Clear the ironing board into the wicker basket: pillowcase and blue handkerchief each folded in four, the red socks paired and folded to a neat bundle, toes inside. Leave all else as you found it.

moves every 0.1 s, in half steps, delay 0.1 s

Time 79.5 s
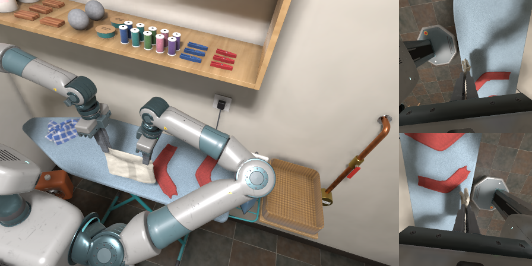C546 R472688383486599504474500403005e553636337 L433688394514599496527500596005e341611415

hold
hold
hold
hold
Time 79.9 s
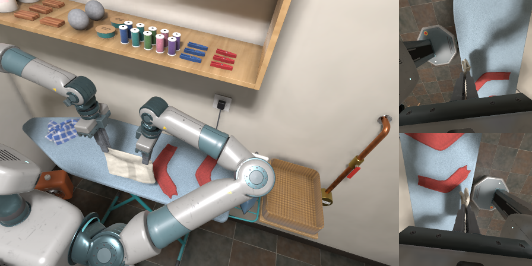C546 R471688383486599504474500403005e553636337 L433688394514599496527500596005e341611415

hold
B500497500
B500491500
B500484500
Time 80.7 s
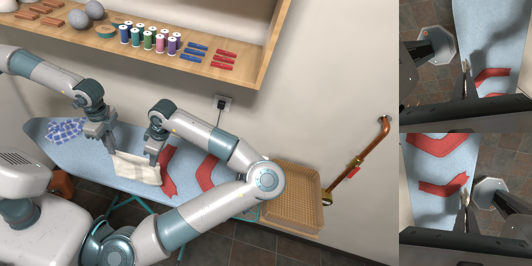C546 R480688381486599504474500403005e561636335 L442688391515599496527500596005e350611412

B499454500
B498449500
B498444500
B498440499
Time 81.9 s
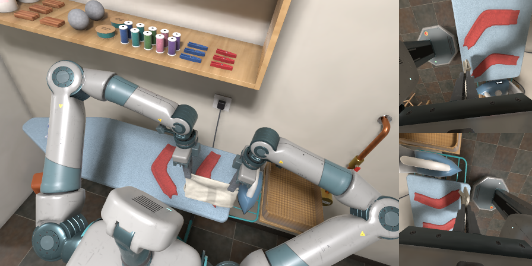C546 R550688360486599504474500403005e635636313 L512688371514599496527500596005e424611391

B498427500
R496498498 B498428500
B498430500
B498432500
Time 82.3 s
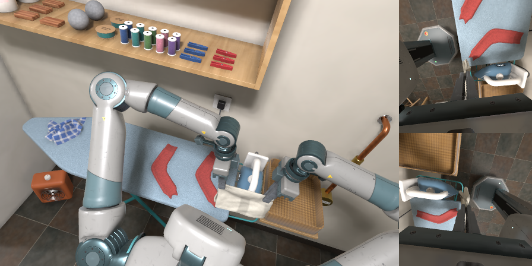C546 R585688350486599504474500403005e666636304 L546688361514599496527500596005e454611382

B498435500
B498439499
B498443499
B499447500
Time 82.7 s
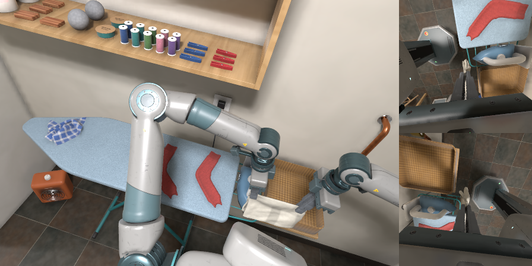C546 R612688342486599504474500403005e692636296 L574688353514599496527500596005e481611374

B499452500
B499458500
B499464500
B499470500
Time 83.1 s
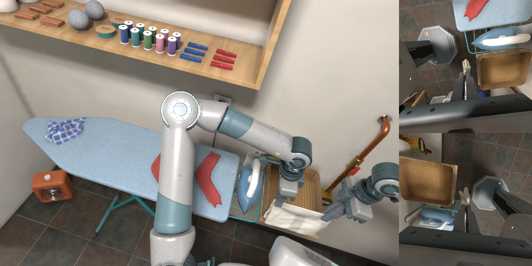C546 R632689336485599504474500403005e712635290 L594688347514599496527501596005e501611368

B499476500
B499482500
B500488500
hold
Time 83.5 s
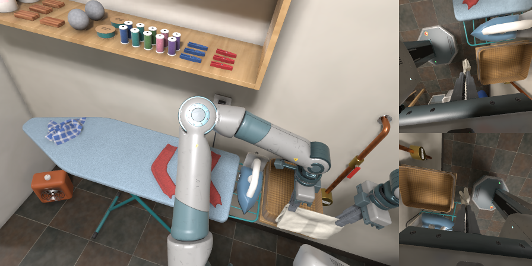C546 R642688333486599504474500403005e723635287 L604688344514599496527500596005e511611365

hold
hold
hold
hold
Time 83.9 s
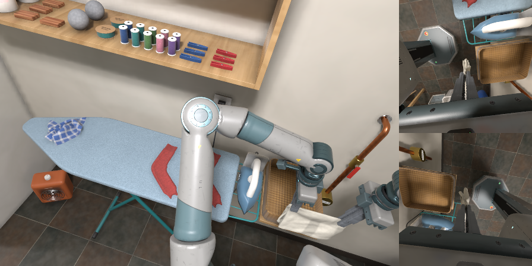C546 R643688333486599504474500403005e724635287 L605688344514599496527501596005e513611365

hold
hold
hold
hold
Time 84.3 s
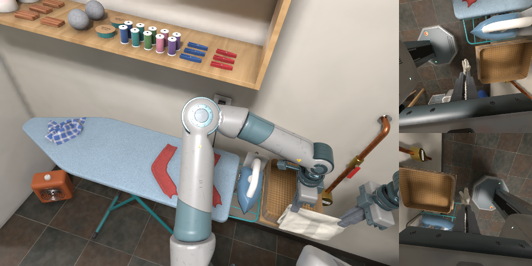C546 R643688333486599504474500403005e724636287 L605688343514599496527500596005e513611365

hold
hold
hold
R505504514504500498500 L505504514504500500500
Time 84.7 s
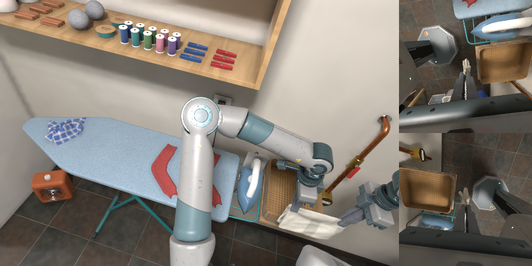C546 R643688333486599504474500403005e724636287 L605688343514599496527500596005e513611365

R511512537508500499500 L511512537510500499500
R523522568516502497500 L521524568516498497500
R533532595522502498500 L531534594522498496500
R540538613526504496500e509534515 L538540613526498496500e529514512
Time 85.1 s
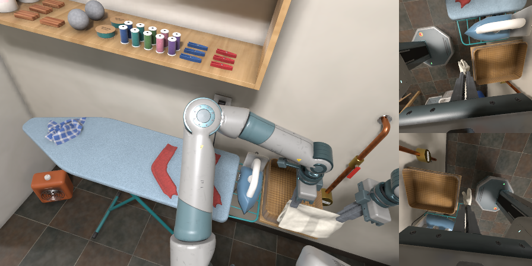C546 R646691340487599510473506404005e725638288 L607691350515599501527495596005e515611366

R543542623528502496500e509536517 L541542623530498496500
R545542625530502496500e507536519 L541542625530498496500
R545542627528502496500e506538523 L541542627528498496500
R543542627526504496500e502540530 L541544629526498496500
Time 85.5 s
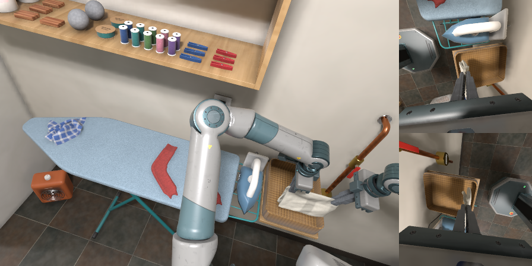C546 R653698360488596525473521406005e726643290 L615698371516597517525479594005e520614368

R541544629522502498500e495538538 L539544629522498496500
R539544627516502497500e491534545 L537546629518498497500
R537544627512502497500e484532555 L535544627512498497500
R537544625e480530561 L535544627
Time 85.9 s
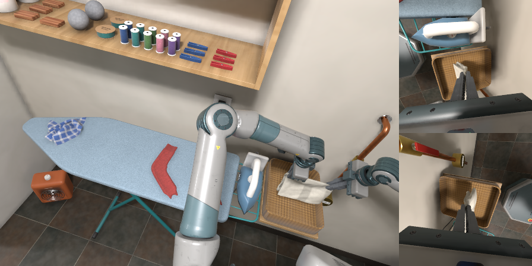C546 R660706382490593535472531409005e726649296 L622706392518594528524469592005e526620372

R535544625506500498500e476530562 L533544627506500498500
R535544625 L533544627
R535544625 L531544625
R535544623 L531544623
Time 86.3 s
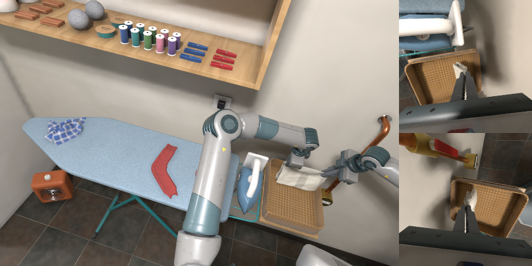C546 R666714403490592537472533410005e722654306 L628714413518594530524467591005e532630377

R532546615 L530546614
R524552588 L522552590
R516558557 L512558557
R505560518 L503562518
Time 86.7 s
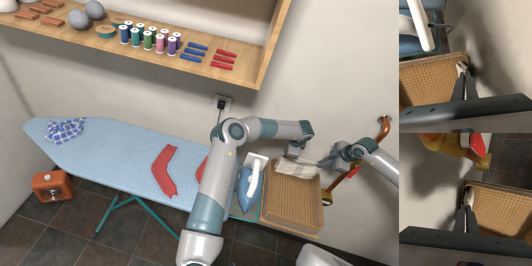C546 R671723421490592537472533410005e715660318 L633722431518594530524467591005e540643381

R495560486e506524498 L493562485
R487560459 L485562461
R482558443 L480560444e486506505
R481556434 L478558436
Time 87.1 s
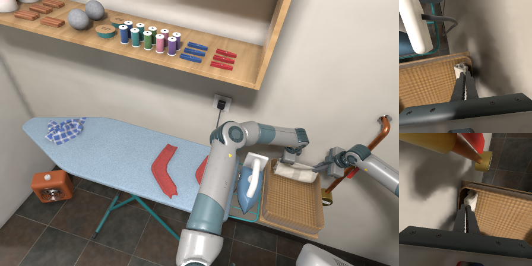C546 R670733419490592538472534410005e716664318 L632733430518593531524466591005e541648383

R479554432 L479556432
R481554434 L479552434
R480550438 L480550440
R482548443 L480550444
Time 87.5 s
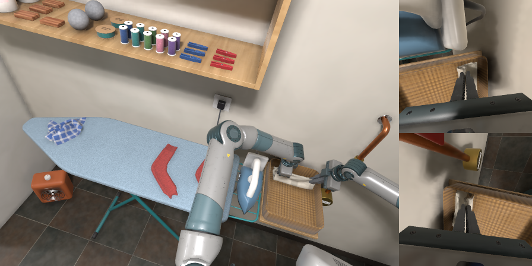C546 R668743408491592538472534410005e720668313 L629743419518593531524465591005e539648383

R482548443 L480550444
R484550445 L482550445
R484548445 L482548447
R484544449 L483544451
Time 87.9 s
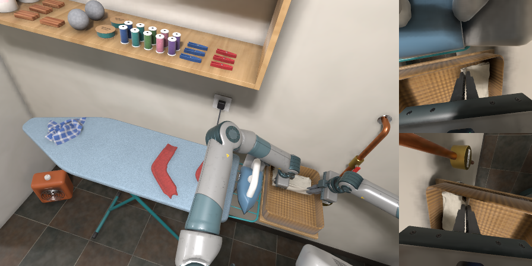C546 R665751399490592538472534410005e724672309 L627751410519593531524465591005e538649384

R487538457500502500524 L485538457498500500523e508512503
R490524471 L490526471
hold
hold
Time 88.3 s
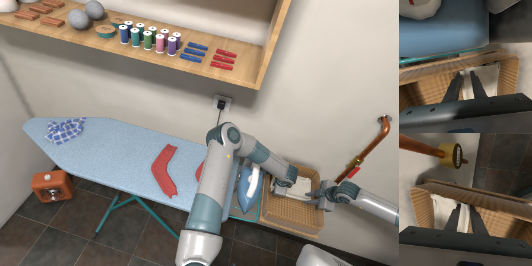C546 R663758393491592538471534411028e726676306 L625757404519593530524466591028e538651384

R496500496
hold
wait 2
R495484490 L497480492
R493466485 L495464488
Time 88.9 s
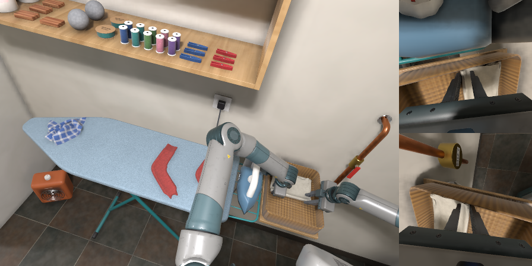C546 R663758393491592538471535411028e726676306 L625758403518594530524466591028e539651384

R493440481496498502500e500466494 L491442481498500502500
R491424479492498501500e500458494 L490426477494500502500
R490408477488498503500e498446494 L492408477488500503500
R488396473484498505500 L490396475484502505500
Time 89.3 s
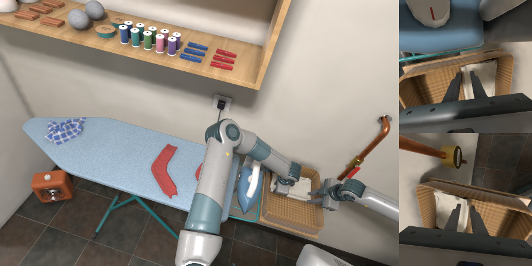C546 R663748390490593536472532409029e726671304 L624748401518594529524468592028e537646383

R482388467482494503500 L486388473481504507500
R477386456480492501500 L476384474481508507500
R464388443482486495500 L464384475485514507500
R453390431483480491500e479430507 L453384479487520507500
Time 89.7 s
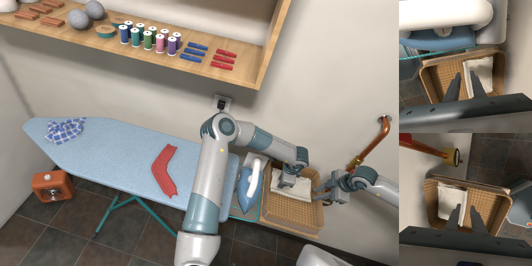C546 R660730384488596526474522406029e725662303 L621730397515597518527478594028e531638381

R443392422485476489500e473426510 L445386480489526507500
R436396417485472487500 L439388484489528509500
R426406419487472487500 L432400493491532509500e443472488
R413418422487470487500 L425414505493538510500e442482492
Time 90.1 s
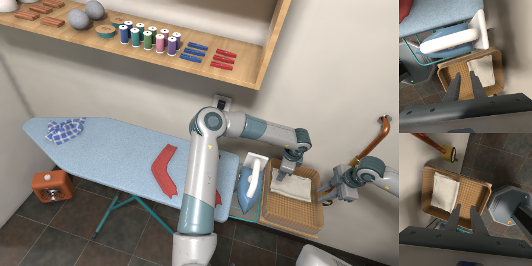C546 R651713372491598517489515402029e722650304 L613711394513599511541485590028e521631378

R397436429487468489500 L416436522493542510500e440496498
R382450438487468489500 L407454536495546512500
R369468447489468491500 L402476549495550512500
R365480454490470493500e404454579 L400490557497552512500
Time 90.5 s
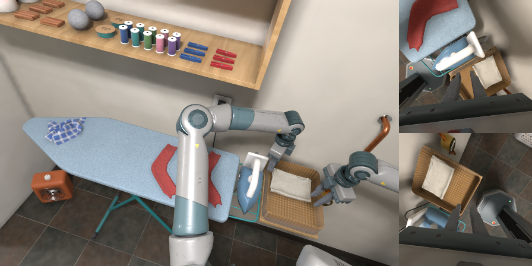C546 R634702360495600509507509401029e713639311 L599701398509599504563491577028e511629377

R360490460490470493500e396460583 L401500563497552512500
R360494468490470495500e386464582 L405506565499552512500
R361498484492468495500 L413512564499550510500
R361504504494468498500 L424518561499548510500
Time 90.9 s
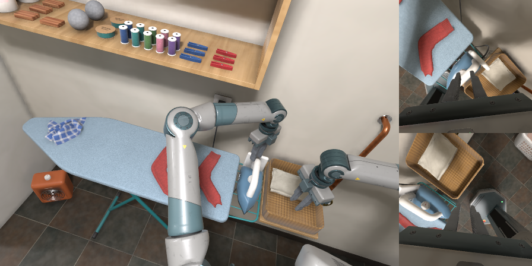C546 R611700354499600503525503403029e695630324 L583701408504600501583497555028e501634379

R368510531498470498500 L440526556499544508500
R374514553500472500500e378516576 L456532549500538506500
R383518572502474502500e385524568 L471538544500534506500
R388520580502474502500e389532562 L479538539502530504500
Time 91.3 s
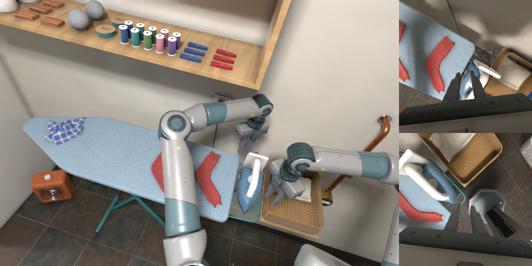C546 R589702359500600501541500409029e674629337 L573705418500600499594500533028e496640380

R392522587504474502500e392538557 L485540537502528504500
R393522589504474502500e390540550 L485540537502528504500
R393522591506476504500e389542544 L485542537500528504500
R395526591506476504500e387544538 L485540537500526504500
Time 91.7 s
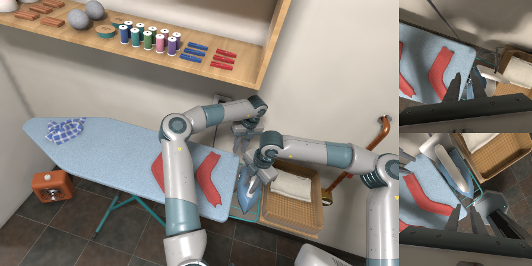C546 R571706374499600501555501416029e655634347 L570712425498600500599503516028e497645383

R406540582506478502500 L488538533500524502500
R421556569504482502500 L492530528502520502500
R451562545504488502500 L495518516502514502500
R476558522
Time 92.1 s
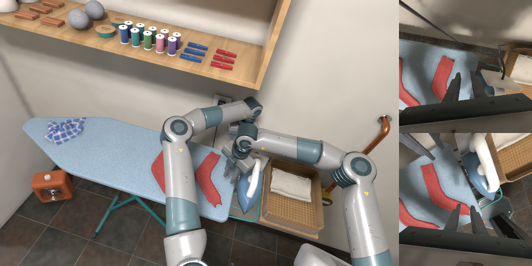C546 R554713387498600502564502423029e636642353 L567719431496600500600504503028e498650384

R497540508
hold
L500498498
hold
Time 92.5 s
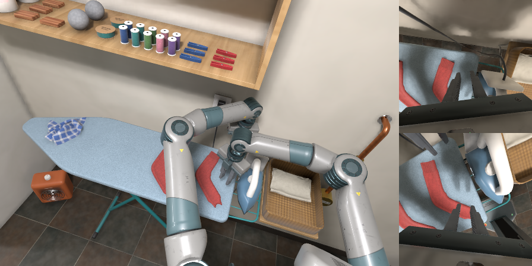C546 R553720389497600503566504425029e633647355 L567720431495600500600505501028e499650385

hold
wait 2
L502496496
R504496496 L504496494
L506496494
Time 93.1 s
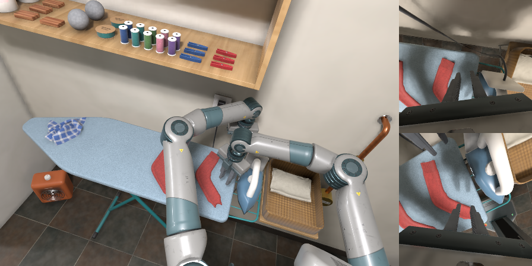C546 R553720389497600503566504425029e634647355 L567720431496600500600504501028e498650385

hold
R504498496
hold
hold
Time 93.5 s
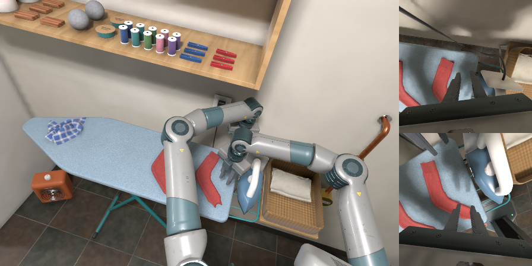C546 R553720389497600503566504425029e634647355 L568719431495600500600505501028e499650385

hold
B500501500
B500504500
B500509500
B500515500
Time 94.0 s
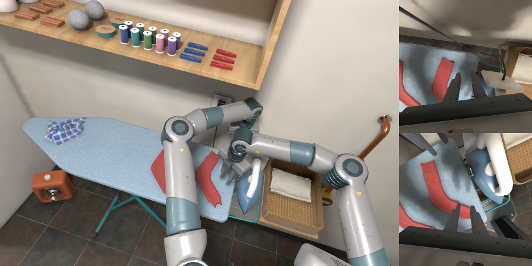C546 R553720389497600503566504425029e634647355 L567719431495600500600505501028e498650385

B500521500
B500527500
B500532500
B499537500
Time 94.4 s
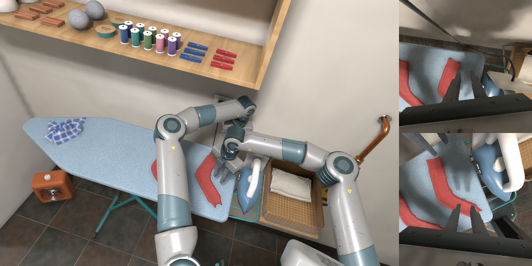C546 R547720390497600503566504425029e626647357 L561719433495600500600505501028e490650387

B499542500
B500546500
B500551500
B500555500
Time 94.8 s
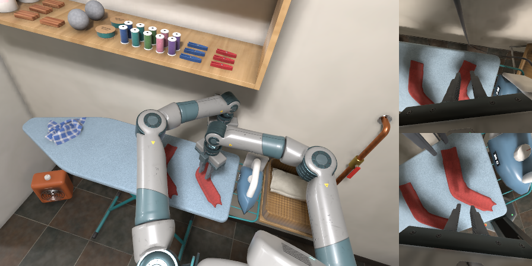C546 R528720395497600503566504425029e609647361 L542719437495600500600505501028e473650391

B499559499
B499562500
B499565500
B500567500
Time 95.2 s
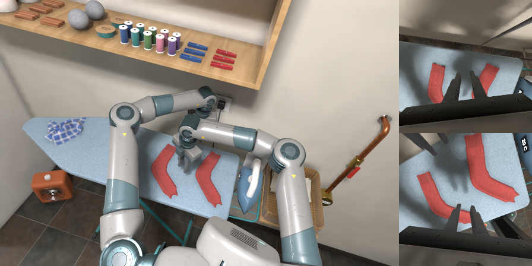C546 R504720401497600503565504424029e585647367 L519720443495600500600505501028e449650397

B500569500
B500571500
B499573500
B499574500
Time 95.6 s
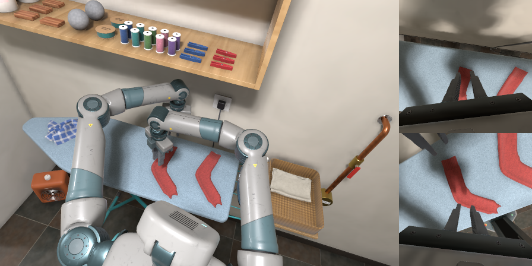C546 R476720409497600503565504425029e556647375 L490720451495600500600505501028e421650405

B499575500
B500575500
B500574500
B500573500
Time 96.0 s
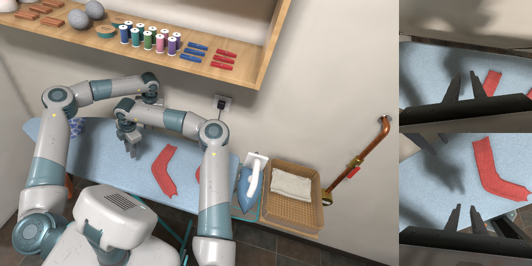C546 R445720416497600503565504424029e526647383 L459719459496600500600504501028e390650413

B499572500
B499571499
B499568500
B500566500
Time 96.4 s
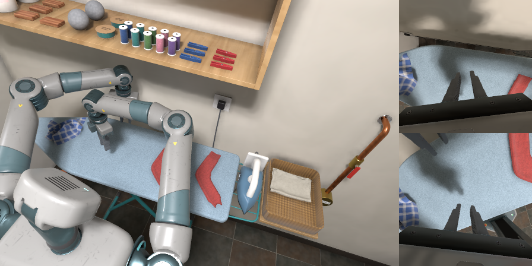C546 R415720424497600503565504424029e496647390 L430720467496600500600504501028e361650421

B500563500
L502498498 B500560499
B499556500
B499552500
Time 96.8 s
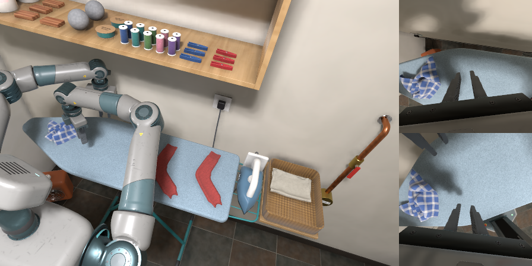C546 R389720431497600503565504424029e470647397 L403720474496600500600504501028e334650428

B499548500
B500543500
B500538500
L504498498500500500500 B500533500
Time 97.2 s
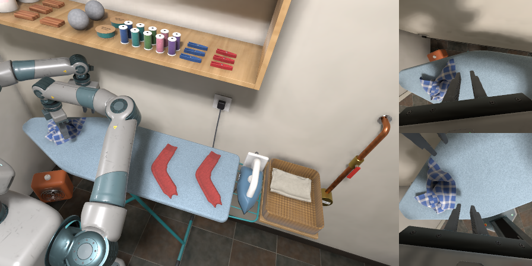C546 R369720436497600503565504424029e450647402 L383719479496600500600504501028e314650433

B500528500
L502496496 B500523500
B500517500
B500512500
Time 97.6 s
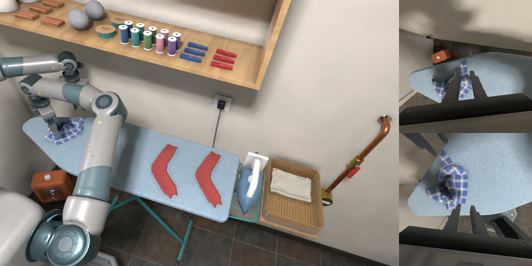C546 R357720440497600503565504424029e438647405 L371719482496600500600504501028e302650436

hold
hold
hold
hold
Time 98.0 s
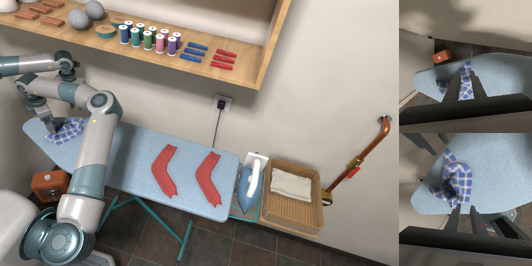C546 R354720441497600503565504424029e435647406 L368719483496600500600504501028e299650437

hold
hold
hold
hold
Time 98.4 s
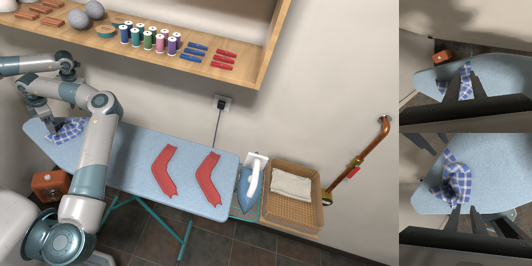C546 R354720440497600503565504424029e435647406 L368719483496600500600504501028e299650437

R502500496 L502500496
R504514496 L504514498
R506534498 L506534500
R508558499 L512560503
